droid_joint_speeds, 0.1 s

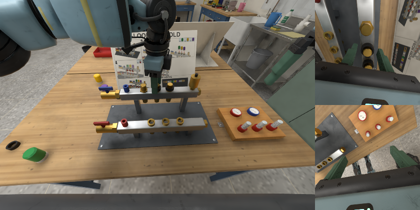R joints 149 64 -83 112 -64 114 -108, 402 -328 260, 0 1 -100, -29 -96 -1, 110. L joints 143 9 -100 79 -67 89 -35, 524 3 159, -1 1 -100, 98 -22 -1, 50. Torso joints 359. Base. Head 0 49. Camera 209 0 407, 66 0 -75, 0 -100 0

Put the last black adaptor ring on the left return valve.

[0.00, -0.02, 0.00, 0.00, 0.00, 0.00, 0.02, 0.00, 0.17, 0.33, 0.10, 0.28, 0.09, 0.16, -0.01, 0.54, 0.000, 0.000, 0.000, 0.00, 0.00, 0.00]
